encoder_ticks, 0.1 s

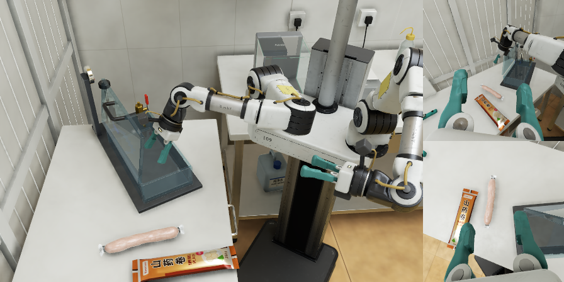R joints -50 79 -103 122 -83 -73 -56, 465 -335 349, 45 -25 -85, -36 -93 9, 58. L joints 34 22 20 100 -107 -97 -144, 462 116 517, 3 -100 -7, -92 0 -38, 72. Torso joints 819. Camera 1132 260 1154, -65 -39 -66, -52 86 0
1478,2951,876,3433,1098,1216,1407,58,2440,2293,2271,3184,831,943,414,72,819

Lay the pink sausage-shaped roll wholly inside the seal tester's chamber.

1490,2980,968,3376,1144,1264,1516,58,2440,2293,2271,3184,831,943,414,72,819
